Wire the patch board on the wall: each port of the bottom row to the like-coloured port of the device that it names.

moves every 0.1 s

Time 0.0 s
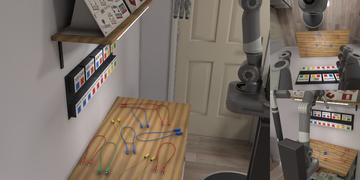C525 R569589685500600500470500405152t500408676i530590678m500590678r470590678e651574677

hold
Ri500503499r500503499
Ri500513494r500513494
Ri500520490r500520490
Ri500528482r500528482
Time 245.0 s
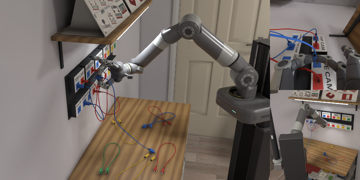C525 R457661629430495428504400504006t500483657i530594677m500512660r470594677e570599643

R488490504
R489493502
R491496501500501499500
R493498500t500511494i500501500m500481488r500501500
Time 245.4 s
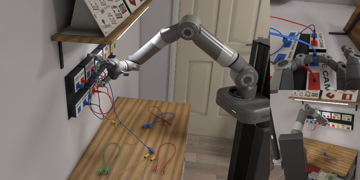C525 R452658630430495429503400504006t500483657i530594677m500512660r470594677e570600643

R494499499t500513493m500478486
R496500500t500515491m500475483
R498500500t500517490m500473481
Rt500519488m500470478
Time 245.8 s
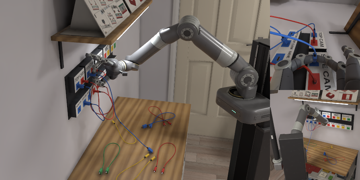C525 R451658629430496429503400504005t500484657i530595677m500512660r470595676e569601643

Rm500469477
R499500500t500519488
hold
hold
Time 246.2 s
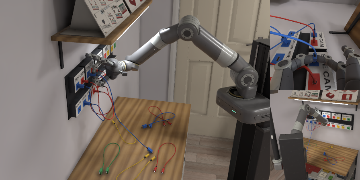C525 R450658629430496429503400504005t500484657i530595677m500512660r470595676e569601643

hold
R499499500
R498499500
R498500501
hold
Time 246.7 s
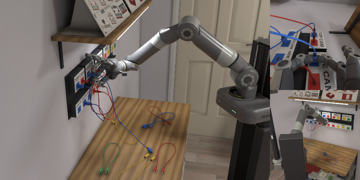C525 R450658629430496429503400504005t500484657i530595677m500512660r470595676e569601643

hold
R497499501
R495499500
R494500500
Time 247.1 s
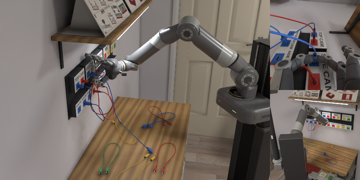C525 R450658629430496429503400503005t500484657i530595677m500512660r470595676e568602643

R492499501
R491499501
R492499501
hold
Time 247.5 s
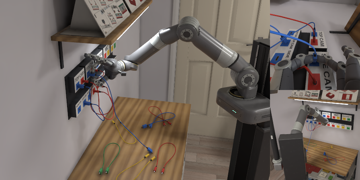C525 R449658629430496429502400503005t500484657i530595677m500512660r470595676e568602643

hold
R491499501
hold
R491499501
hold
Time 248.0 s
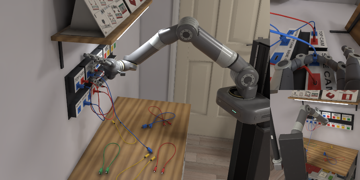C525 R448658630430496429503400503005t500484657i530595677m500512660r470595676e567603643

R493499501
hold
hold
R498499500
